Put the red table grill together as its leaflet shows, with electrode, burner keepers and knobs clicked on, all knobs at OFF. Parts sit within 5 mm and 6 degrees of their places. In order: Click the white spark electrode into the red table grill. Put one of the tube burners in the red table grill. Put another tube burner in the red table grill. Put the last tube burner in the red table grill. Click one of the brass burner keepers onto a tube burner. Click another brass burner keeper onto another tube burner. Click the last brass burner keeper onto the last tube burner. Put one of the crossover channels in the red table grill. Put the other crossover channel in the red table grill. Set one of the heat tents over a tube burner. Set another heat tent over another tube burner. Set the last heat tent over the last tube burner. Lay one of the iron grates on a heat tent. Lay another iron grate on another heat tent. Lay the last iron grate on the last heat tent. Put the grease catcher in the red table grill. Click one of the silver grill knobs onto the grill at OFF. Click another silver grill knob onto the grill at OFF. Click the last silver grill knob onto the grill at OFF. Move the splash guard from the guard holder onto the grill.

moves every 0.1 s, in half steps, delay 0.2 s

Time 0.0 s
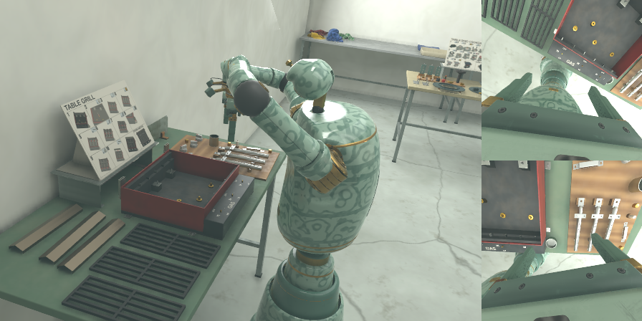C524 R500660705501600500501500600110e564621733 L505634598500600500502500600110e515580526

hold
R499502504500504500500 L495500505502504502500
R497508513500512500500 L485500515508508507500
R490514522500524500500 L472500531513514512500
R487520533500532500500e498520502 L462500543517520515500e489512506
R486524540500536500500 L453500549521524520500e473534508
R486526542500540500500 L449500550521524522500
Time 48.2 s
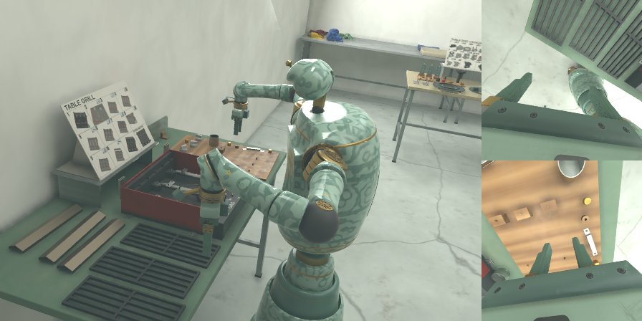C524 R515699765500600500528500596041e579633734 L495672498500600500502500600110e555627459

B501497503
B506486512
B512473525
B518461536
B522452544
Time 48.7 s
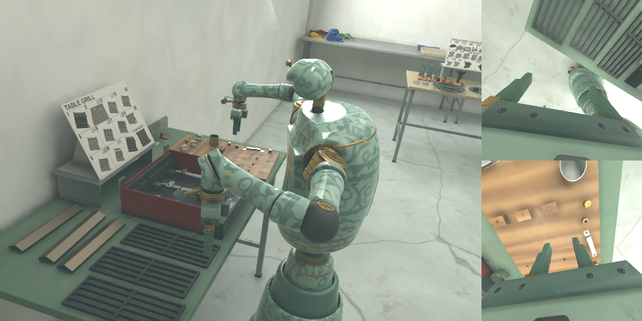C524 R507698767500600501523499597041e572633739 L496672499500600500498500600110e558627463

B524448548
B523449548
B520454542
B516463533
B510476521
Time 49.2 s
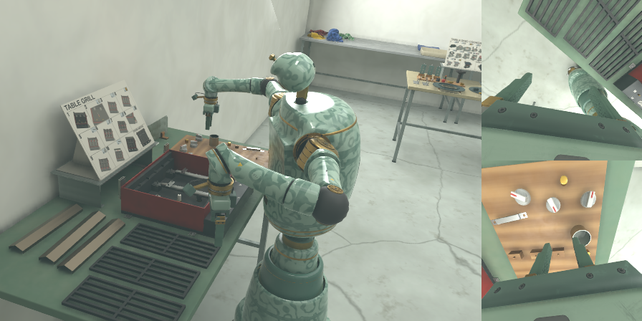C524 R471699777500600500509500600041e536633759 L500672510500600500483500599110e568627485

hold
hold
hold
hold
hold
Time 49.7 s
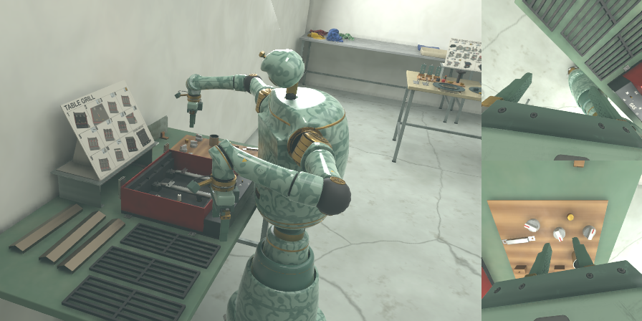C524 R459699778500600500503500600041e528633763 L502672513500600500478500598110e569627490

hold
hold
hold
hold
R492516512
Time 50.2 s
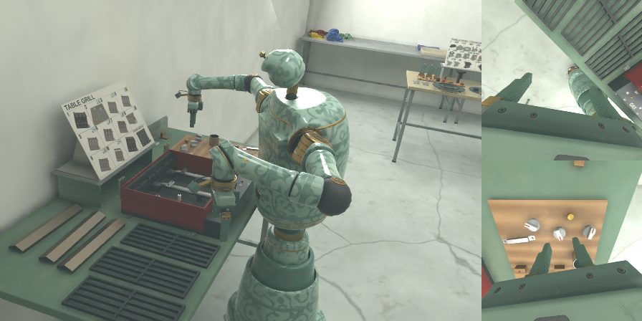C524 R459699778500600500504500600041e528633763 L501672513500600500478500598110e569627490

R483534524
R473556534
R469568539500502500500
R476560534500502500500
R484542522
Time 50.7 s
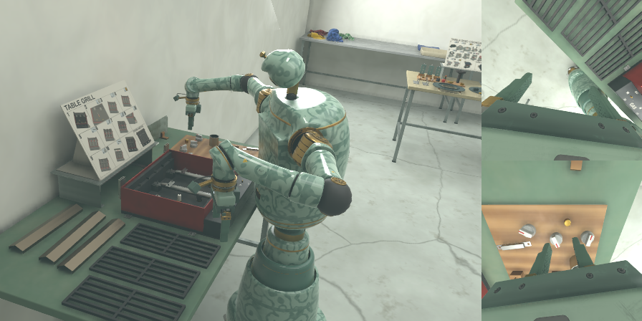C524 R454710785501600499504501600041e518634760 L501672513500600500478500598110e569627490

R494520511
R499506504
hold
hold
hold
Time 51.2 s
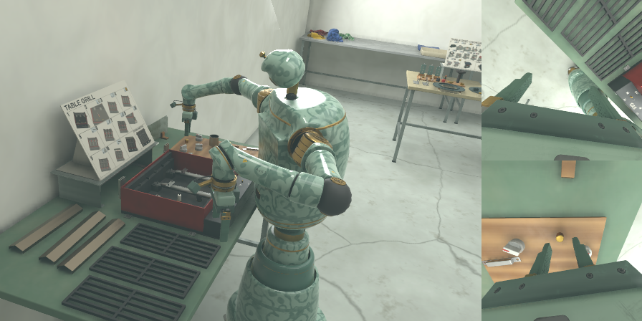C524 R452715788501600500505500600041e512635758 L501672513500600500478500598110e569627490

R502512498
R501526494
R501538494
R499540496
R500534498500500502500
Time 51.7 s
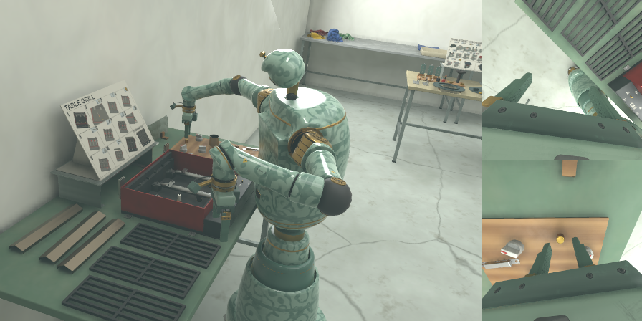C524 R452720787501600500504500600041e510636757 L501672513500600500478500598110e569627490

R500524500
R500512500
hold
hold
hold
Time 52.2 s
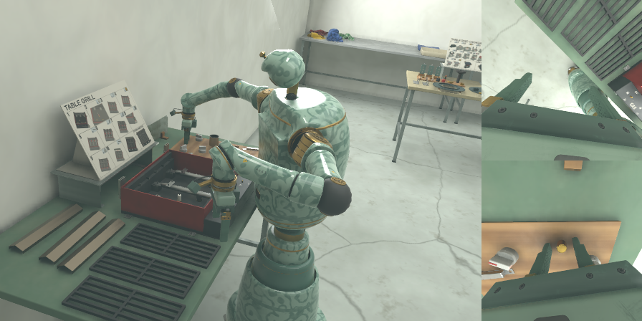C524 R452726787500600500505500600041e508638756 L501672513500600500478500598110e569627490

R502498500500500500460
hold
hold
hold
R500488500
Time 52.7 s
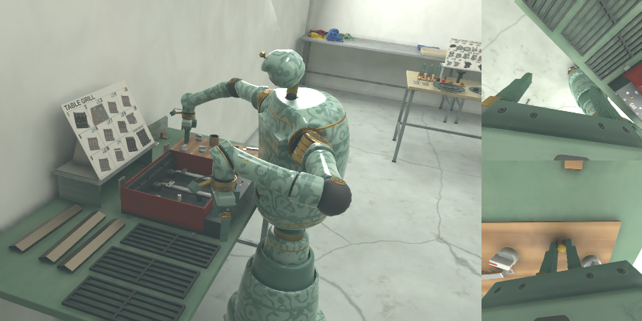C524 R452726787500600500505500600017e508638756 L501672513500600500478500598110e569627490

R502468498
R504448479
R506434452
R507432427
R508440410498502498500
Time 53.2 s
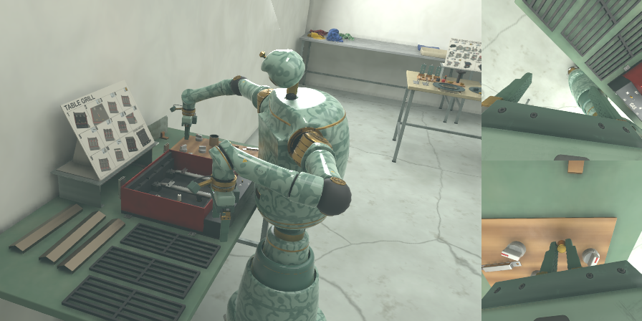C524 R452716782500600500504500600017e515635760 L501672513500600500478500598110e569627490

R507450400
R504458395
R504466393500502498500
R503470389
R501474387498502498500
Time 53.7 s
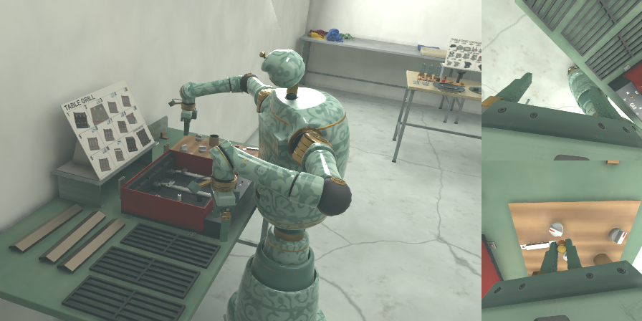C524 R453703754500600501506499600017e523633762 L501672513500600500478500598110e569627490

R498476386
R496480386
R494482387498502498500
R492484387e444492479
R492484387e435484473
